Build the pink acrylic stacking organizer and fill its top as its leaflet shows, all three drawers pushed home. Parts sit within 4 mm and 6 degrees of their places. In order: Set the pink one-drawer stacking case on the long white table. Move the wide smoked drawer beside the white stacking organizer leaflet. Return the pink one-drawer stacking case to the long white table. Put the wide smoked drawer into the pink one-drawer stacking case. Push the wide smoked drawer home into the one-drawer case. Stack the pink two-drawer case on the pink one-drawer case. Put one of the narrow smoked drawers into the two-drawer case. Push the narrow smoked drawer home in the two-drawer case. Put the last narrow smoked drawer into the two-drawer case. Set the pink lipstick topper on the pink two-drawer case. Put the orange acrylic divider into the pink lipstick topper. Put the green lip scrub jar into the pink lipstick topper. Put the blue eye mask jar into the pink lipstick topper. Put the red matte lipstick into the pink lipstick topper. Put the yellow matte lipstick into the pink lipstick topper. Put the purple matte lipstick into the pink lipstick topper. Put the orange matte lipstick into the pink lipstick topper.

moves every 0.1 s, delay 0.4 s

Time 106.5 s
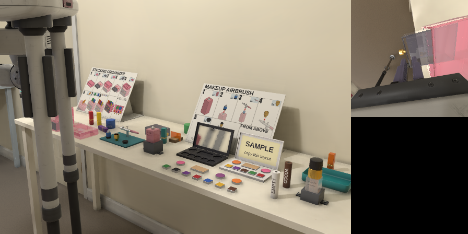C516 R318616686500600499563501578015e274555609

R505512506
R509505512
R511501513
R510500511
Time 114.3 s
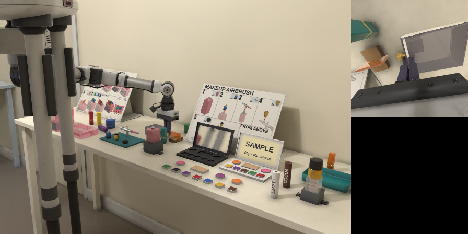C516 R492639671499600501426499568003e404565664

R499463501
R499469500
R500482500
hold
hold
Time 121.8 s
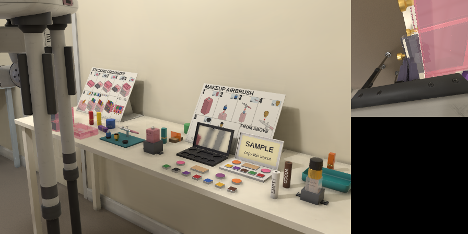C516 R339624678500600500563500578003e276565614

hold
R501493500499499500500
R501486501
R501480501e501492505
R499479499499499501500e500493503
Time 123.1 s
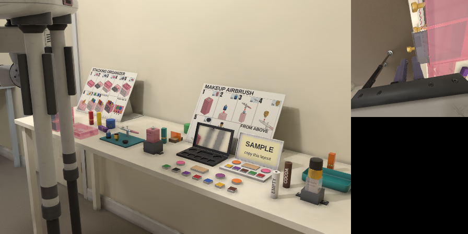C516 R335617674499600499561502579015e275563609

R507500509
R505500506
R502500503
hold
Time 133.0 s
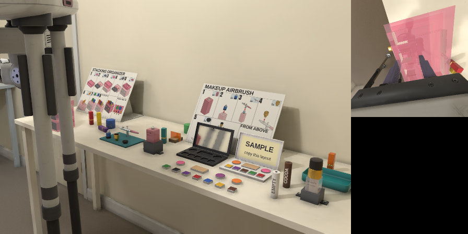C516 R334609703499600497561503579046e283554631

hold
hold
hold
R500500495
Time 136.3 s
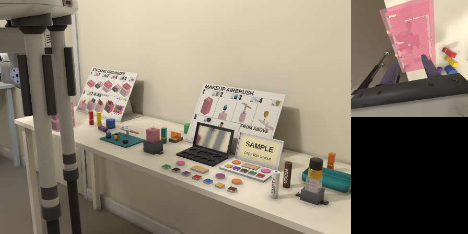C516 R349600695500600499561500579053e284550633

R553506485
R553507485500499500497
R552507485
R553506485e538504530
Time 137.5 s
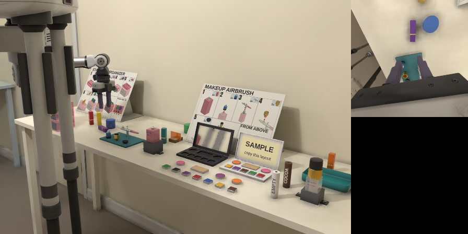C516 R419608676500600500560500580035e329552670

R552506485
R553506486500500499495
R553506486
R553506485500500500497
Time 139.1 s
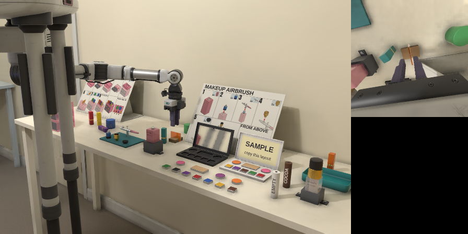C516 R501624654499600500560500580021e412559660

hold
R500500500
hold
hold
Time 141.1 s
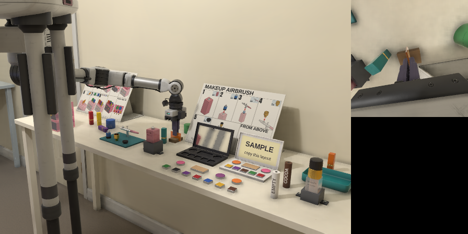C516 R502634654500600500561500579003e413565658

R500468501
R500463501
R499470500
R500482500
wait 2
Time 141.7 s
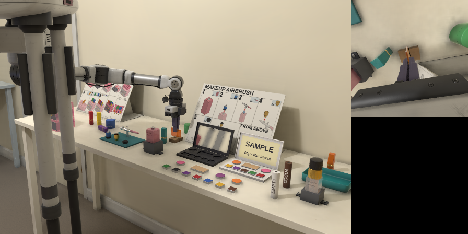C516 R502626654500600500561500579003e412559659

hold
R495486502500499500500
R489473504500497500500
R474473509500493500500
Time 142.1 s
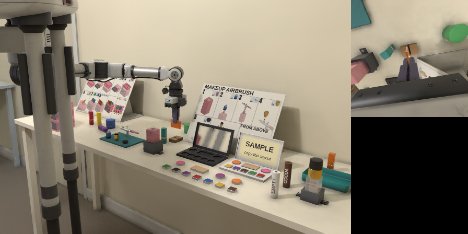C516 R502619654500600500561500579003e412557659

R460480514500489500500
R451487518500486500500
R449492519500486500500e449500521
R448494518500486501500e449502517
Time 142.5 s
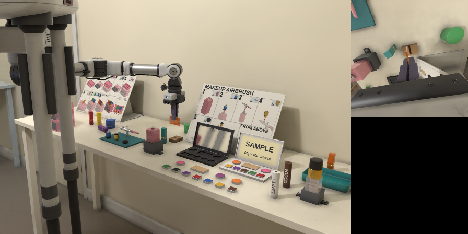C516 R499612655500600500558500581003e407553663

R448494518499485501500
R448494518499485501500
R448495518500485501500
R449494519500485500500
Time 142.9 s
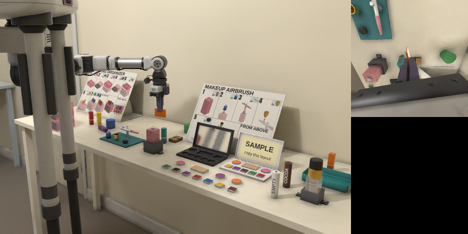C516 R478607663501600501541499591003e385552672

R449493519500486500500
R448493518500486501500
R449494518500485501500
R449494518499485500500e451502491
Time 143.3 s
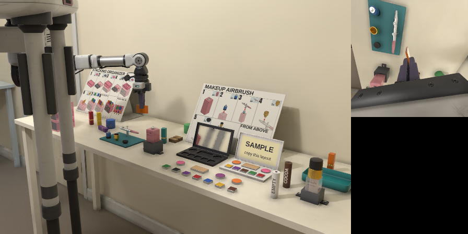C516 R455604670500600501519499598003e362551676

R449494518499486500500
R449495518500486500500
R449494519500486501500
R449494518500485501500
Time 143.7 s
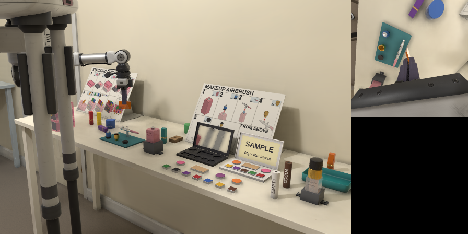C516 R432602678500600501497499600003e340550673

R449494518500485501500
R449494518500486500500
R449494519500486500500e465503477
R449494519500486500500e469501476
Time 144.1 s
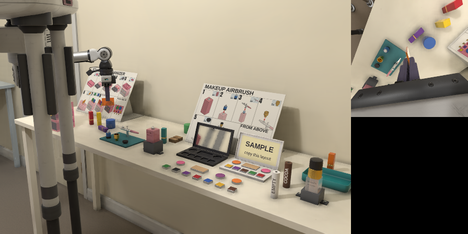C516 R410599686500600500476500597003e320549666

R449494518500486500500e471499476
R449494518500485501500
R449494518500485501500
R449495518500486500500
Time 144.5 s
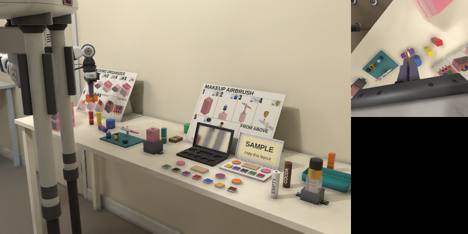C516 R387596693501600500455500589003e304549655

R450494519500486500500
R451496518500486500500
R455500516500487501500
R469509511500491501500
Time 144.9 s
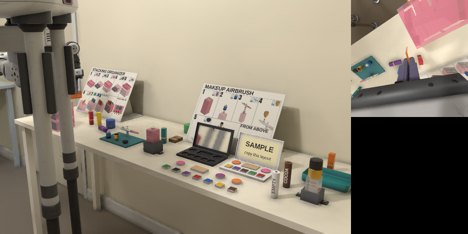C516 R365594701500600500437500577003e293549645

R485516506500496500500
R496513502
hold
R500500500
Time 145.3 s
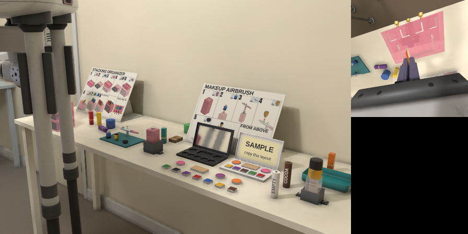C516 R344593708500600500422500563003e288548638

hold
R500501500
R500503500500499501500
R500505499
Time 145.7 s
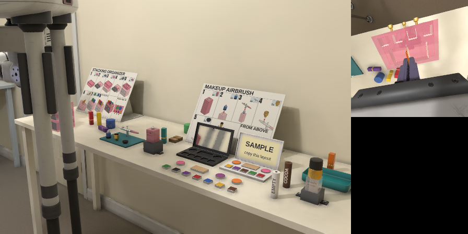C516 R342597709500600500421500562003e287550638

R500506499
R500508500
R500510500
R500512500
R500512500
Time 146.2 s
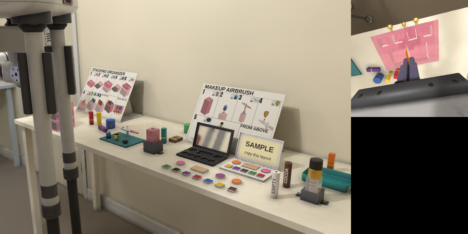C516 R342599709499600500421500561003e287551638

R500511500500500501500e501509501
R500507500e501507501
Re500502500
hold
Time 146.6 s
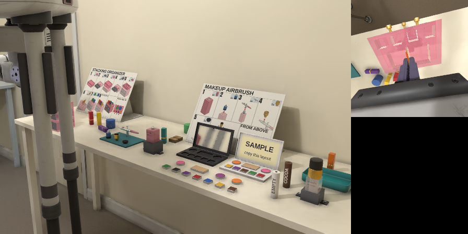C516 R342603709500600500421500561003e287553638

hold
R500501500500500500513
hold
hold
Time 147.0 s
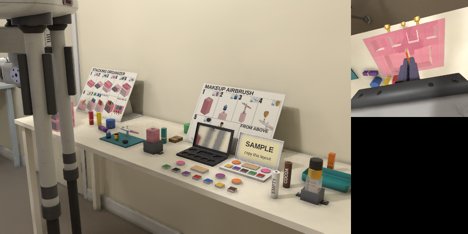C516 R342606709499600500421499561003e288555638

R500500500
hold
hold
hold
hold
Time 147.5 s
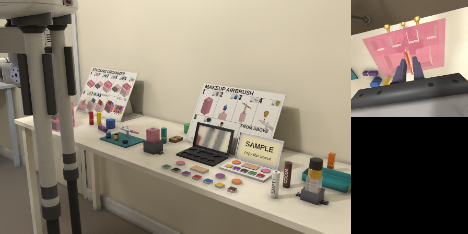C516 R342606709499600500421499561016e287555638

R500487500
R502474500
R513474498500501499500
R526483496500502499505
R540494494500503498500
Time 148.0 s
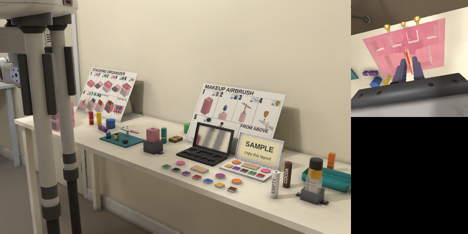C516 R342605708499600500421499561016e288555638

R549502493501505497508
R554506492501505497500
R555507492501505497504
R555507492501505497500e525508524
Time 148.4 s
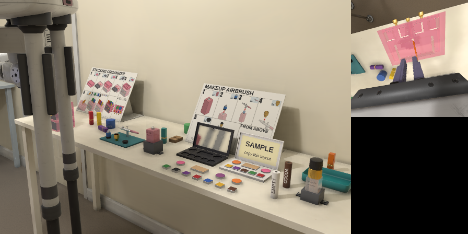C516 R353596707501600500423500563016e291550642

R554507493501505497503e526510523
R554507493502505497500
R554507492502505497504
R554507492501505497500
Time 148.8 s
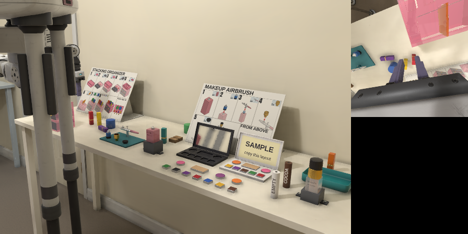C516 R377599704505600502428502569028e300552652

R554506492501505497503
R554507492502505497500
R555507492502505497503
R554506492501504497500
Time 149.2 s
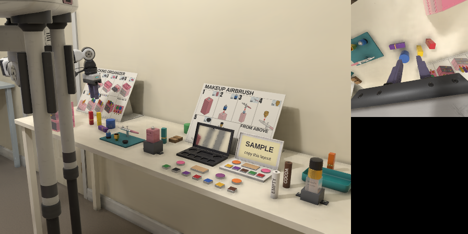C516 R400602701509600503434503575035e314554662

R554506493501504497504e540507514
R554507493502505497500e542508512
R555507492502505497503
R554506492502505497500
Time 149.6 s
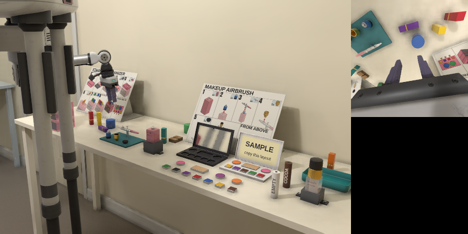C516 R424605698513599505439504579040e330555670

R554507492502505497503
R554507492503505497500
R554507492503505497504
R554506493502505497500
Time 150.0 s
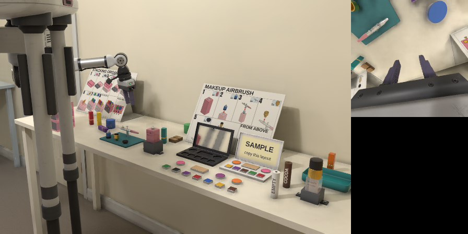C516 R448608695517598506445504584047e350557675

R554507493502504497503
R554507493503504497500
R555507493503505497503
R554507493502505497500
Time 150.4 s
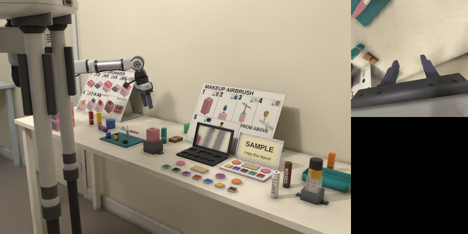C516 R472611692521597508452504588054e370558675

R554508493502505497503
R551512493503504497500
R545517494503504498500
R529521497
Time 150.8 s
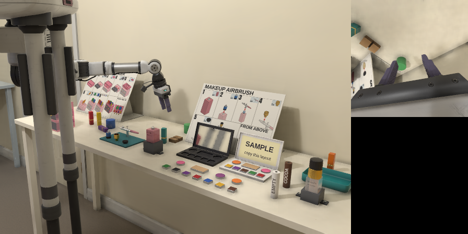C516 R496613688525596509458502591060e392559670

R513521499
R503513501
R501505501
hold
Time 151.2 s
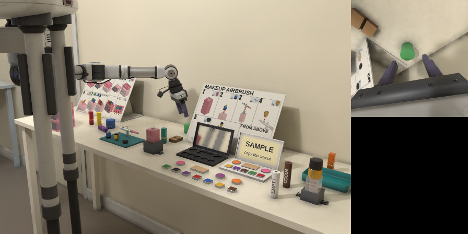C516 R514619686528595510464501593063e407560662

hold
R502507500500500499500
R504515500500501499500
R506518501
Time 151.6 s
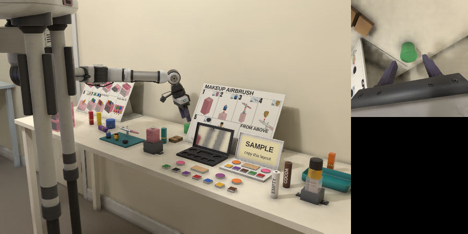C516 R516624686529595511464500593063e411563660

R506517501
R504515501
R504513501
R502508501
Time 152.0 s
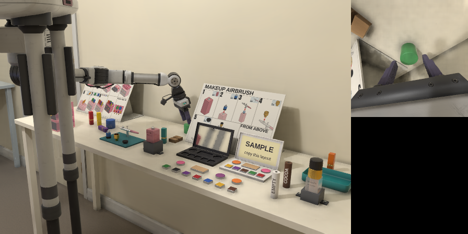C516 R517628686530595511465500593063e412564659

hold
hold
R500500500500500500460
R500500500500500500460
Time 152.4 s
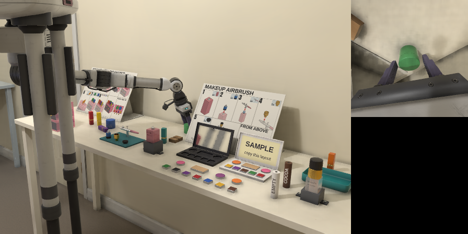C516 R519634687529595511465501594063e415568656

R501500500500500500460
hold
R500500500500500500460
R500500500500500500490
R500500500500500500490
R500500500500500500490
